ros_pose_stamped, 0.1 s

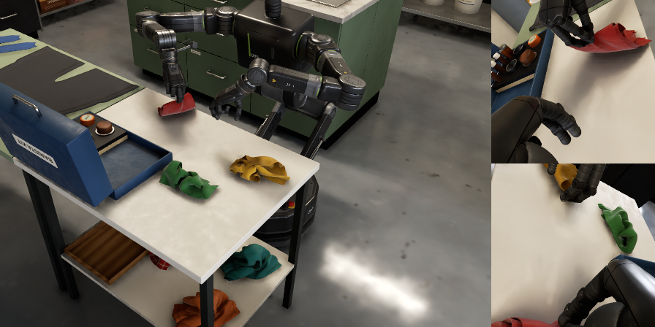R 469 -129 94, -2 -3 -100, 52 85 -4, 0, tips 14 38 125, 21 47 125, 7 50 126, -10 43 56, -22 41 51. L 473 100 111, 0 -1 -100, -43 90 -1, 50, tips 15 -14 124, 24 -79 125, 7 -79 125, -10 -40 66, -22 -39 59. Base. Camera 1643 998 1044, -65 -45 -61, -59 81 3
right_pose: {position: {x: 0.4694, y: -0.1286, z: 0.0942}, orientation: {x: -0.272, y: -0.962, z: 0.019, w: 0.007}}
right_gripper: {position: 0.0000}
right_thumb: {thumb_x: 0.0138, thumb_y: 0.0377, thumb_z: 0.1255}
right_index: {index_x: 0.0208, index_y: 0.0475, index_z: 0.1247}
right_middle: {middle_x: 0.0073, middle_y: 0.0505, middle_z: 0.1261}
right_ring: {ring_x: -0.0100, ring_y: 0.0428, ring_z: 0.0560}
right_little: {little_x: -0.0219, little_y: 0.0415, little_z: 0.0506}
left_pose: {position: {x: 0.4729, y: 0.1004, z: 0.1108}, orientation: {x: -0.218, y: 0.976, z: -0.003, w: 0.000}}
left_gripper: {position: 0.0500}
left_thumb: {thumb_x: 0.0152, thumb_y: -0.0143, thumb_z: 0.1242}
left_index: {index_x: 0.0240, index_y: -0.0793, index_z: 0.1252}
left_middle: {middle_x: 0.0066, middle_y: -0.0793, middle_z: 0.1254}
left_ring: {ring_x: -0.0098, ring_y: -0.0402, ring_z: 0.0660}
left_little: {little_x: -0.0217, little_y: -0.0391, little_z: 0.0592}
base: {forward: 0.0000, left: 0.0000, turn_left: 0.000}

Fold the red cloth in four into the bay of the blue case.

right_pose: {position: {x: 0.4716, y: -0.1318, z: 0.1161}, orientation: {x: -0.302, y: -0.953, z: 0.011, w: 0.004}}
right_thumb: {thumb_x: 0.0176, thumb_y: 0.0653, thumb_z: 0.1141}
right_index: {index_x: 0.0195, index_y: 0.0366, index_z: 0.1199}
right_middle: {middle_x: 0.0046, middle_y: 0.0376, middle_z: 0.1186}
right_ring: {ring_x: -0.0102, ring_y: 0.0430, ring_z: 0.0559}
right_little: {little_x: -0.0215, little_y: 0.0415, little_z: 0.0505}
left_pose: {position: {x: 0.4730, y: 0.1005, z: 0.1106}, orientation: {x: -0.218, y: 0.976, z: -0.003, w: 0.000}}
left_gripper: {position: 0.0503}
left_thumb: {thumb_x: 0.0154, thumb_y: -0.0148, thumb_z: 0.1250}
left_index: {index_x: 0.0240, index_y: -0.0793, index_z: 0.1251}
left_middle: {middle_x: 0.0066, middle_y: -0.0793, middle_z: 0.1253}
left_ring: {ring_x: -0.0098, ring_y: -0.0401, ring_z: 0.0660}
left_little: {little_x: -0.0215, little_y: -0.0390, little_z: 0.0592}
